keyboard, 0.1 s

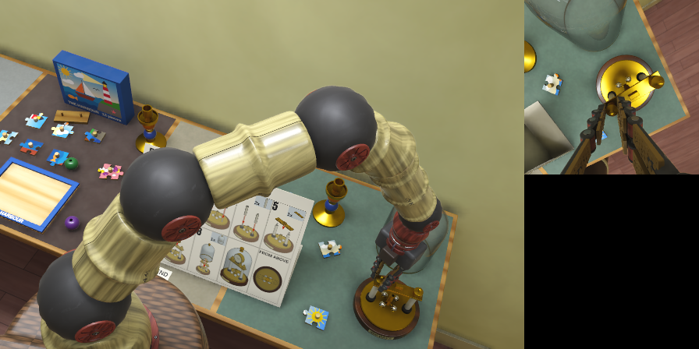R 375 1107 576, 0 100 0, 67 0 -75, 20. Base. Camera 1245, 7 79 61, 100 -9 0

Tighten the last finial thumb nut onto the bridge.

> z15
